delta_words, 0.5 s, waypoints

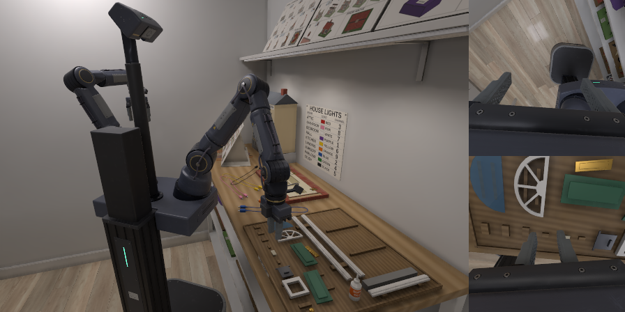R 120 522 725, 0 100 0, 45 0 -89, 31. L -533 241 1398, 0 100 0, 94 0 -34, 110. Base. Camera 1471, -1 32 95, 100 3 0

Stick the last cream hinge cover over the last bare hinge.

R left 12 near 42 cw 11 L away 1 B500500500
